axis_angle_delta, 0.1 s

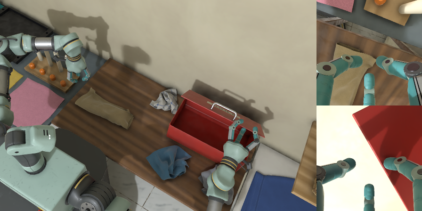R 550 -556 304, 99 -1 13, 7 87 -50, 51, tips 0 -33 146, 30 18 147, -28 16 146. L 488 225 115, 0 0 -100, 65 76 0, 26, tips 0 21 147, 18 -10 147, -19 -10 147. Base. Camera -85 -412 1232, 49 18 -85, 49 -87 10

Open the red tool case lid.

right position: 1.5 -0.1 0.7; rotation: 0.03 0.99 -0.12 2.1; gripper: 5.0; thumb: 0.0 0.0 0.0; index: -0.1 -0.1 0.0; middle: 0.0 0.0 0.0
left position: 0.0 0.0 0.0; rotation: -0.65 -0.47 -0.59 0.1; thumb: 0.0 0.0 0.0; index: 0.0 0.0 0.1; middle: -0.1 0.0 0.0
